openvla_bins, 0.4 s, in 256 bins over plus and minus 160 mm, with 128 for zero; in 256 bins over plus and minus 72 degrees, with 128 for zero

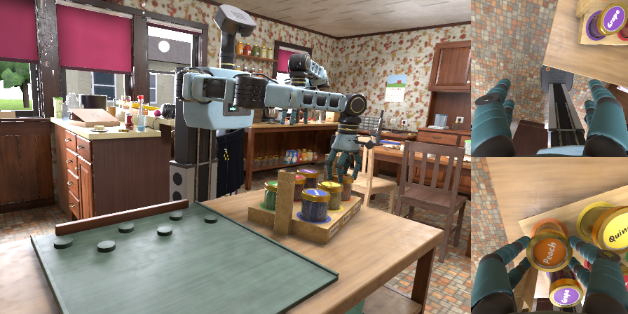R 334 60 969, -5 98 19, -79 7 -61, 54, tips 19 -35 130, 19 35 131, -19 36 131, -19 -36 131. L 232 -141 1218, -5 98 19, -58 13 -81, 112, tips 19 66 131, 19 -66 131, -19 -66 131, -19 66 131. Base. Camera 340, 5 -98 -19

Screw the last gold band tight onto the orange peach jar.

128 129 128 124 208 144 88 128 128 128 128 128 128 128 128 128 128 128 128 128 128 128 128 128 128 255 128 128 128 128 128 128 128 128 128 128 128 128 128 128 128
